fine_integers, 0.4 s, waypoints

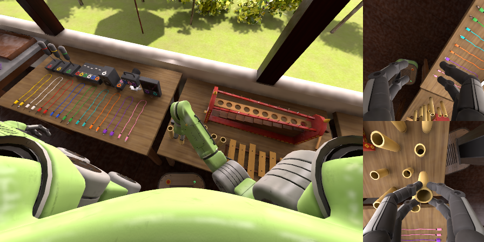R 376 3 210, 0 0 -100, -95 32 0, 7, tips 20 -8 145, 18 14 145, -18 16 146, -18 -14 145. L 259 600 387, 0 0 -100, 99 15 0, 64, tips 18 40 147, 18 -39 146, -18 -39 146, -18 40 146. Base. Head 0 63. Camera 95 2 923, 45 0 -89, 0 -100 0
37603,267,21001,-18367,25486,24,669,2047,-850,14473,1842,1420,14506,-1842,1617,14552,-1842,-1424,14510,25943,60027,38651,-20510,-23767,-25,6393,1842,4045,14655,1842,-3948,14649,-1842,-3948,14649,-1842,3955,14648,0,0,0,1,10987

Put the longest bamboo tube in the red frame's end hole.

41055,-4385,28369,-18396,25523,11,0,1847,1050,13473,1842,-1480,12906,-1842,-1483,12952,-1842,1575,12910,25934,60023,38655,-20510,-23766,-12,6412,1842,4094,14684,1842,-3951,14690,-1842,-3951,14690,-1842,3959,14689,18,16,0,-5,10984
